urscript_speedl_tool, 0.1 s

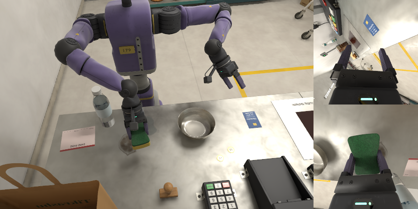R -99 659 421, 10 93 -36, -96 -1 -29, 51. L 285 625 612, 53 71 -46, -32 68 67, 68. Camera 766, -4 76 64, 100 5 0

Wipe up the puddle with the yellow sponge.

speedl(in_tool([-0.187, -0.180, 0.058, -0.06, 0.08, 0.26]), a=5) # right
rq_move(70) # right
speedl(in_tool([0.000, 0.000, 0.000, 0.00, 0.00, 0.00]), a=5) # left
rq_move(0) # left
